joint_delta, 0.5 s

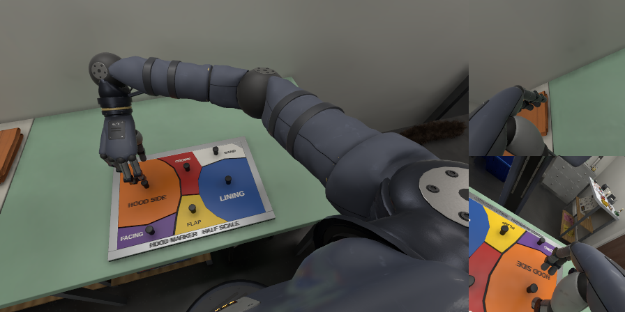R joints 75 12 -76 65 109 -100 -98, 497 -9 93, 0 0 -100, -89 46 1, 44, tips 15 18 124, 24 76 126, 6 77 126, -10 41 66, -22 39 59. L joints 80 41 -60 97 56 -89 47, 620 201 254, 0 0 -100, -100 0 0, 96, tips 15 12 123, 21 -106 124, 4 -106 125, -13 -107 122, -28 -104 102. Torso joints 639. Camera 113 -38 561, 50 -32 -81, -53 -85 0

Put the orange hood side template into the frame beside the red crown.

R545586520533537436483503t500498500i500501500m500501500r500500500l500500500 L499501500500500501500500
